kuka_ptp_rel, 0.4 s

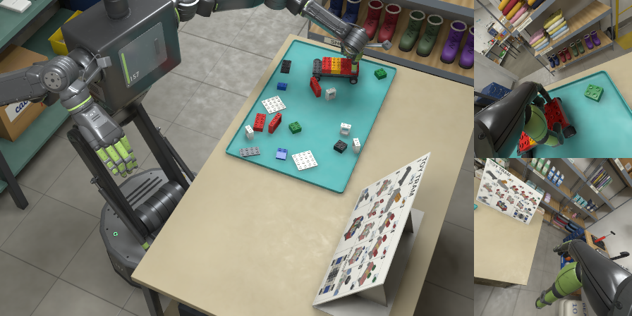R joints 6 114 31 118 -72 79 -141, 366 -328 1262, 0 0 -100, 100 0 0, 96, tips 15 -12 123, 21 106 124, 4 106 125, -13 107 122, -28 104 102. L joints 68 64 -86 57 57 -90 121, 416 646 875, 1 1 -100, 55 -83 0, 30, tips 15 -16 110, 16 -76 111, 6 -45 63, -10 -42 56, -22 -42 51. Torso joints 456. Base. Camera 1168 -772 2323, -43 45 -78, 75 66 -3

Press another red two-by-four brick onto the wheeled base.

R: PTP_REL {A1 0.42, A2 -0.67, A3 -0.26, A4 0.01, A5 -0.25, A6 0.36, A7 -0.31}
L: PTP_REL {A1 1.16, A2 1.36, A3 0.60, A4 2.46, A5 -0.33, A6 -1.77, A7 0.06}
L: GRIP(37.6)
L: SET_thumb({thumb_x -0.8, thumb_y 1.1, thumb_z 0.9})
L: SET_index({index_x 0.4, index_y -3.2, index_z 1.3})
